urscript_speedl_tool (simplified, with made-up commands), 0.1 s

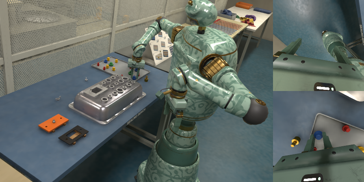R 106 812 1676, 1 100 0, -100 1 -1, 27. L 240 628 928, 0 100 0, -22 0 98, 110. Base. Camera 839, 7 48 87, 99 -15 0

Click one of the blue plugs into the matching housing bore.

right: speedl(in_tool([0.000, 0.000, 0.000, 0.00, 0.00, 0.00]), a=5)
right: rq_move(255)
left: speedl(in_tool([0.000, 0.000, 0.000, 0.00, 0.00, 0.00]), a=5)
left: rq_move(0)
set_base([0.000, 0.000, 0.00])
